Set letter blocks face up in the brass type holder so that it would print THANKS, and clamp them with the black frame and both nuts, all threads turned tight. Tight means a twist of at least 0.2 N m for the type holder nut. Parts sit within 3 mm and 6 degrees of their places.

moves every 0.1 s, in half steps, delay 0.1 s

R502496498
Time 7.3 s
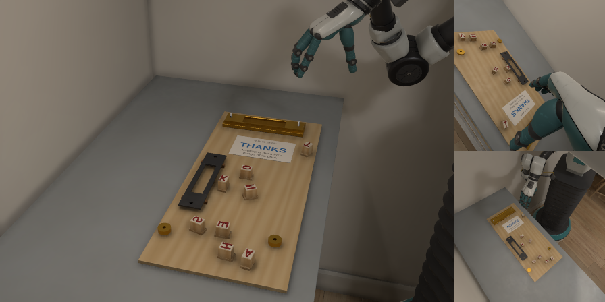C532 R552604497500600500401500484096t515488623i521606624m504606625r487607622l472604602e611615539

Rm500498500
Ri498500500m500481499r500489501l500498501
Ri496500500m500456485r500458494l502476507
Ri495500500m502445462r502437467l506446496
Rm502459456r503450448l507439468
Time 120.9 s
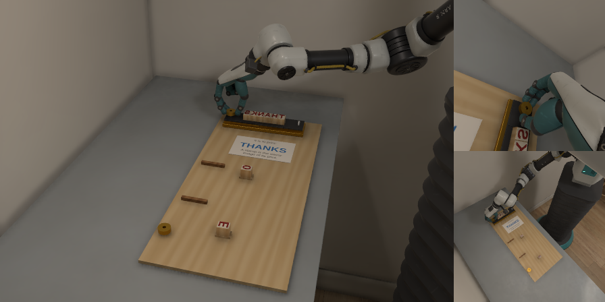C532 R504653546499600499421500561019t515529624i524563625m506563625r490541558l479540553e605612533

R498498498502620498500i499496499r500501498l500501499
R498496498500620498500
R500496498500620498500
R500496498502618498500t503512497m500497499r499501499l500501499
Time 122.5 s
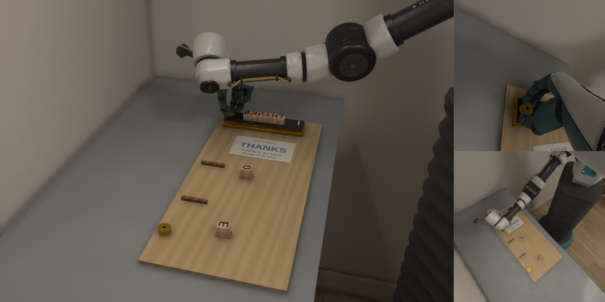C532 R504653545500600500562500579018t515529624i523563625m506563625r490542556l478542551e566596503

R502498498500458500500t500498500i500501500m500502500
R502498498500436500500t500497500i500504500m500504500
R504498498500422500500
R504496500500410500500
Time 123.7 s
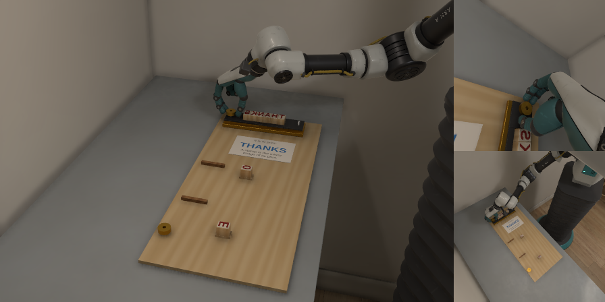C532 R504653545501600501407500537027t515526625i524568625m507568625r490540563l479539557e608608540

R500496500498408500500r500500502
R500496500496414502500l500500502
R500496500496422500500r500501501
R500496502498426500500
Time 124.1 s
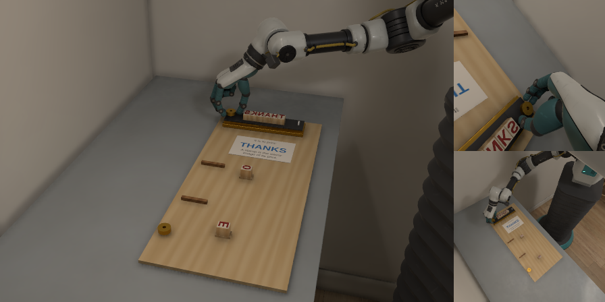C532 R504653545500600501403500477027t515526625i524568625m507568625r490540565l478539560e608597550

R500496502498426500500
R500496502498424500500
R500494498498430500500
R500494494500454502500
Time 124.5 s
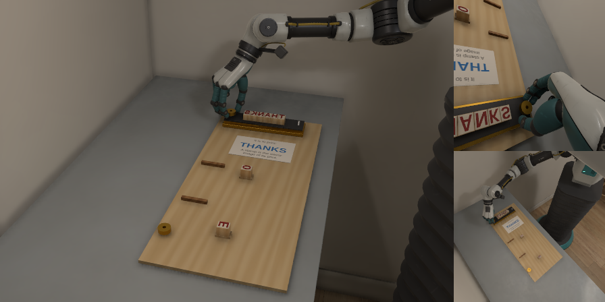C532 R504653546500600500426500433027t515526625i524568625m507568625r490541566l478539560e598594548

hold
hold
hold
hold
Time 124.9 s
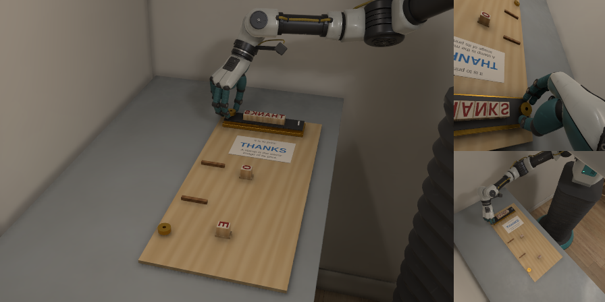C532 R504653545500600500432500427028t515526625i524568625m507568625r490541566l478539560e596594547

R502498500500506498500t500505500i500496500m500495500
R502498498500514498500
R502498498500526500500i500496500m500495500
R502496498500538500500t501503499i500501500m500500499
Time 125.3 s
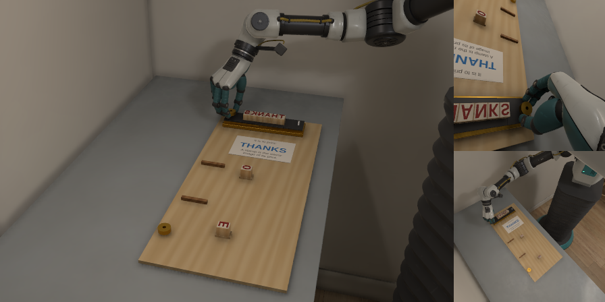C532 R504653545500600500425500434021t514528625i524565625m507564625r490541566l478539560e598594548

R504496500500554500500t501507498i500499500m499499499r500500499l501501498
R504496498500566500500t502511497i499497499m499496498r500500497
R502496496500574502500i499495498l501500497
R500496494500578502500t502509497i499493498m500495498r500500497l500500497
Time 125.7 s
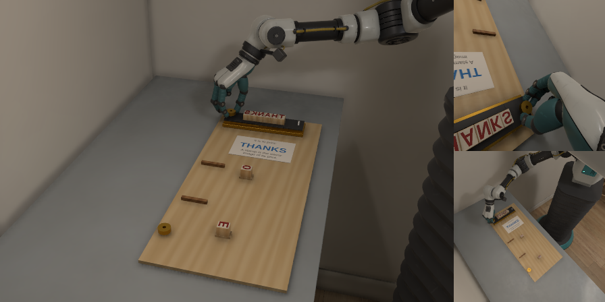C532 R504653546501600500405501470018t514531624i523565625m506563624r490541563l479540558e607596551

R500496496500578502500m500496499r500500497
R500496496500580500500t503510498i499495499l500500498
R500496496500592500500r500500497l501501498
R498496496502608500500i499495499l501501498
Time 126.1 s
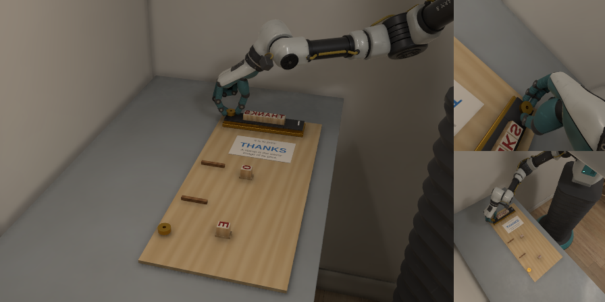C532 R504653546500600499404500526017t513531624i523564625m506562625r491540560l479540555e609605543

R498496498502618500500r499501497l500501498
R498496498502620498500
R498496498500618498500l500500498
R498496498502618498500t504511497r500501498l500501498
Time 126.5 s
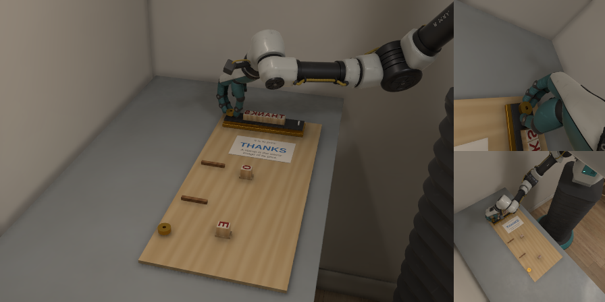C532 R504653545499600499453501588017t513530624i523564625m506562624r490541558l479541552e597615522

R500496498502618498500
R500496498502616498500
R500496498500606498500t504510497i500497499m500498499r500501499
R500496500500590498500
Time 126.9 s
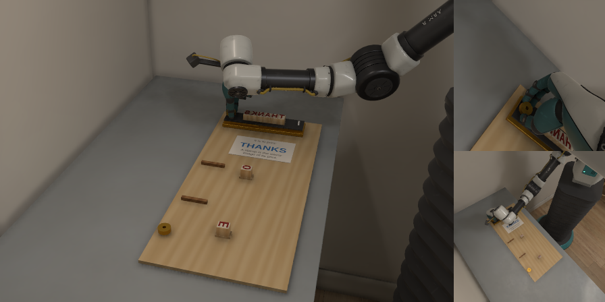C532 R504653545499600500528501596018t513530624i523563625m506562624r490542556l478542551e578608507

R500496500500578498500t505511497
R500494500500554498500
R502494500500526498500
Ri499496499m500497499
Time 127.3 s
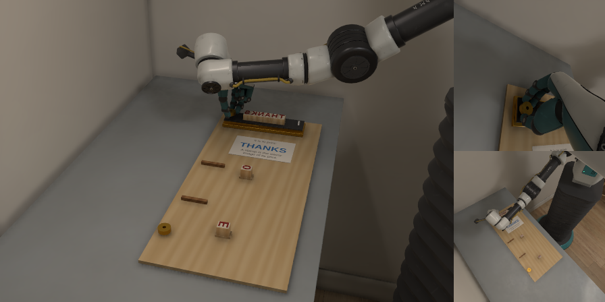C532 R504653545500600500562500579018t513530624i524564625m506562624r490543556l478542551e566596503

hold
hold
R502496498500500500500
hold
hold
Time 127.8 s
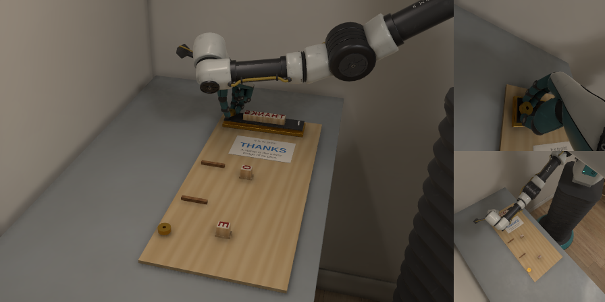C532 R504653545500600500562500578017t513530624i523564625m506562624r490543556l478542551e566596503

hold
R502496500500492500500t505508498i500497499
R502496502500480500500t502503500i500499500m500499500
R502496502498456500500t500499500i500501500m500501500
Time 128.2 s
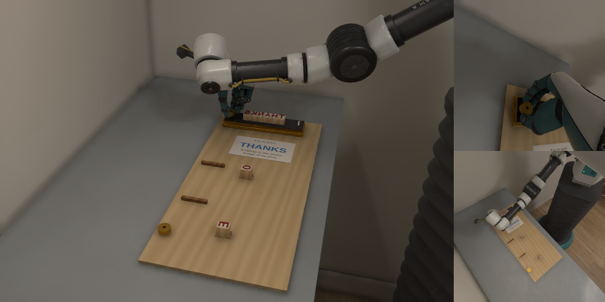C532 R504653545500600501560500580018t513530624i523564625m506562624r490543556l478542551e566597503

R502496502498434500500t500497500i500503500m500504500
R502496500500418500500t500497500i500503500
R502496498500406498500i500502500
R504496496500396498500
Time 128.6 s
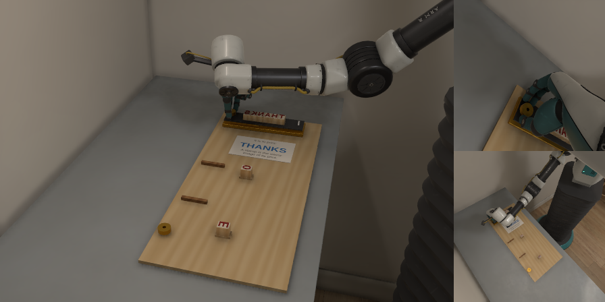C532 R504653546500600500509500600026t514526624i523567625m506566624r490543556l478542551e582610510

R504496496500392500500t499501499
R504496498500392500500
R504496498500390500500t501500500m500501500r500500503l500499503
R502496498498392500500
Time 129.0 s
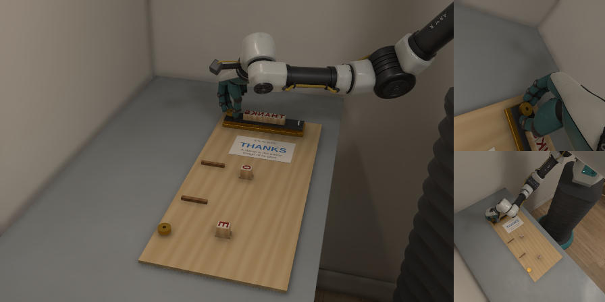C532 R504653546500600501439500579025t513526624i523567625m506566624r490543556l478541551e600615525

R502496498498392500500r500500503l500499503
R502496498498394500500i500501500m500501500r500500503l501499504
R502496498498402500500t501499500m501501501r500498505
R500496498498408502500r500498505l501499504
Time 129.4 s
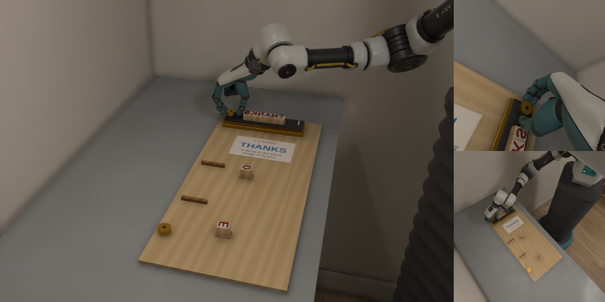C532 R504653545501600501402501519027t514526624i523568625m506567625r490542561l479540556e609604544

R500496500498416502500
R500496500498420500500r500500502l500500502
R500496500498424500500r500500502l500500501
R500496500498424500500
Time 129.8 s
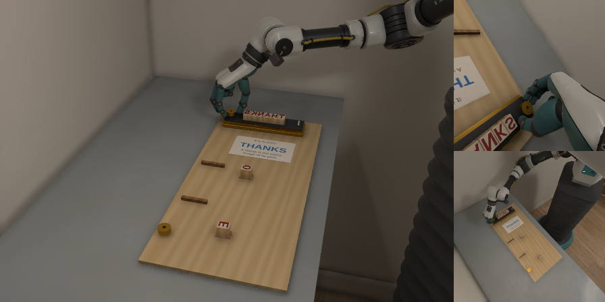C532 R504654546500600501407501464028t515525624i523568625m507568625r490541565l479539559e606596550

R500494500498426500500
R500494498498432500500
R500494496498456500500
hold
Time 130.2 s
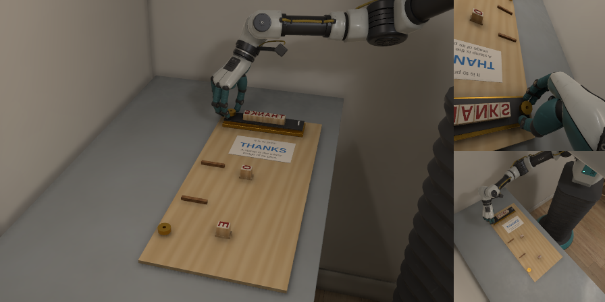C532 R504653546500600500431500428028t515525624i523568625m507568625r490540566l479539559e596594547

hold
R504496498
Rt500502500i500499500m500497500
R502496498500506500500t500504500i500496500m500495500
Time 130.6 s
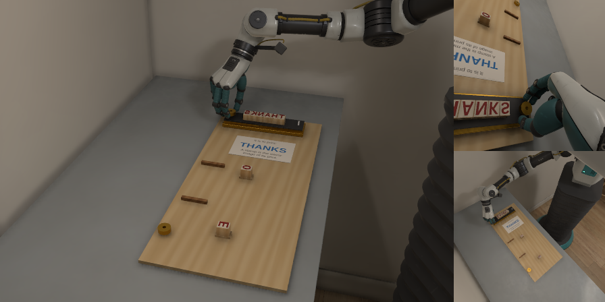C532 R504653546500600500432500427027t515525624i523568625m507567625r490540566l479539559e595594546

R502496498502510500500t500504500
R502496498502522500500t500504500i500496500
R502496498500534502500t500502499i500501500m500499499
R504498498500550500500t501506498i500499499m499497498r500500498l500500498
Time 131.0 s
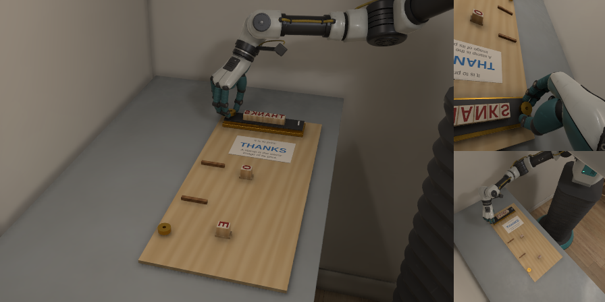C532 R504653546500600500422500438021t514528624i523564625m507564625r490540566l479539559e600594549

R504498498500564500500t502507498r500500497
R502498496500574500500t502507499i500497500m500495499l501500497
R502496496500576502500t502508499i500496500m500494499r500500497
R500496496500576502500t501509498i499496499m500494498r500500497l501501498
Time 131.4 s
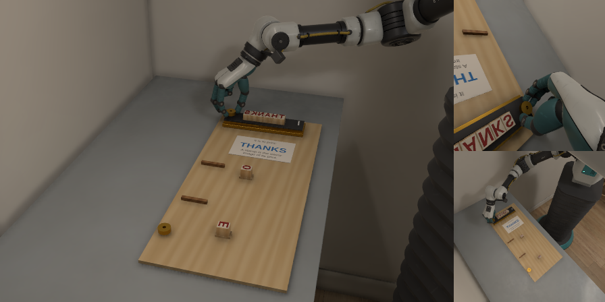C532 R504653546500600500402500480019t515529624i524564625m506563625r490540563l479539556e608597550

R500498496500578500500r500500497l500500498
R500498496500588498500t502511497i499495498m500492497r500500497l500500498
R500498498502604498500i500495499l500500498
R500498498502614500500r500501497l500501498
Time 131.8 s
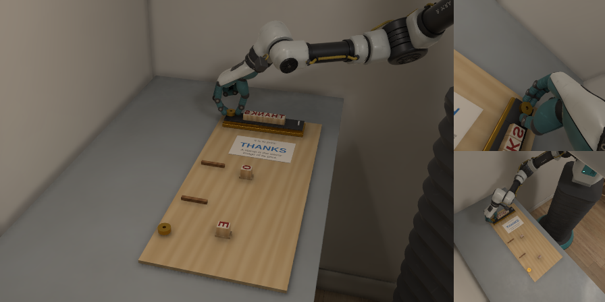C532 R504653546500600499408501540019t515529624i524563625m507563625r491540559l479540554e608608540

R500498498502618500500
R500498498502620498500
R500498498502620498500i499497499m499494498r499501499l500501499
R500498498502618498500
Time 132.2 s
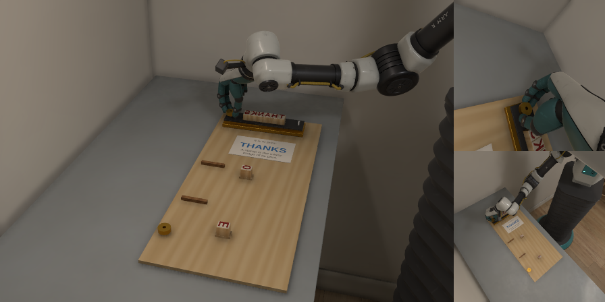C532 R504653546499600499466500594019t515528624i524562625m507562625r490541557l479541552e594615518

R500498498500618498500
R502496498500608498500t502513497r500501499l500501499
R502496498500592498500
R502496498500578498500
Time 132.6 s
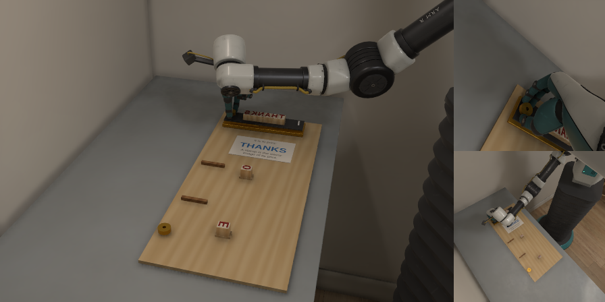C532 R504653546499600500537500593018t514529624i523562625m506562625r490542556l478542551e575605506

R502496498500562498500
R504496498500536498500
hold
hold
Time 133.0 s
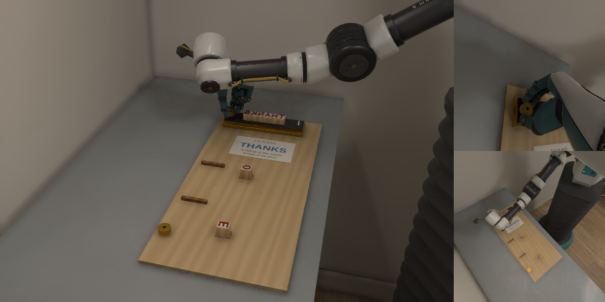C532 R504653545500600500562500579018t513529624i523562625m506563625r490542556l478542551e566596503

R502496498498492498500t504510498m500494498
R502498498498482498500t501504499i500499500m500498499
R502498498500458500500t500499500i500501500m500501500
R504498498500438500500t499497500i500503500m500503500
